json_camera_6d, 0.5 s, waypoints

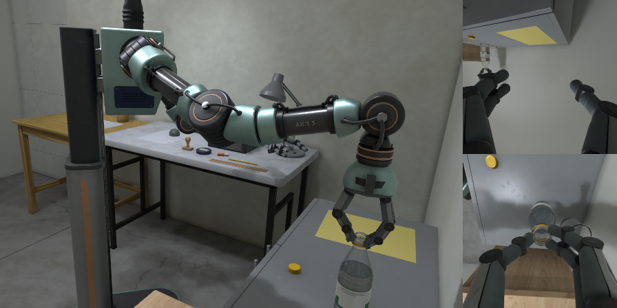R 243 155 665, -5 96 29, 93 15 -33, 16, tips 0 -16 145, 12 19 147, -12 15 146. L 250 -14 1393, 55 51 -66, 81 -13 57, 90, tips 0 54 146, 12 -53 146, -12 -53 146. Camera 1342, 5 -96 -29
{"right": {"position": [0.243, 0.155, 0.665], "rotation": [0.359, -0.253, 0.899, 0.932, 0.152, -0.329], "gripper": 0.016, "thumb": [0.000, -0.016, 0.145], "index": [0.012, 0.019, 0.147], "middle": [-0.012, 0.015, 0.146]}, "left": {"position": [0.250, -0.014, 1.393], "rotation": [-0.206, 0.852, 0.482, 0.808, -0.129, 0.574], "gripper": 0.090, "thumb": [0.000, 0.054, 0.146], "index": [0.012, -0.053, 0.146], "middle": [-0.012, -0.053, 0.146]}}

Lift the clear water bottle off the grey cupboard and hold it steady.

{"right": {"position": [0.245, 0.140, 0.666], "rotation": [0.351, -0.255, 0.901, 0.935, 0.146, -0.323], "gripper": 0.001, "thumb": [0.000, 0.002, 0.138], "index": [0.012, 0.003, 0.141], "middle": [-0.012, 0.002, 0.142]}, "left": {"position": [0.250, -0.014, 1.393], "rotation": [-0.206, 0.852, 0.482, 0.808, -0.129, 0.574], "gripper": 0.089, "thumb": [0.000, 0.054, 0.145], "index": [0.012, -0.053, 0.146], "middle": [-0.012, -0.053, 0.146]}}
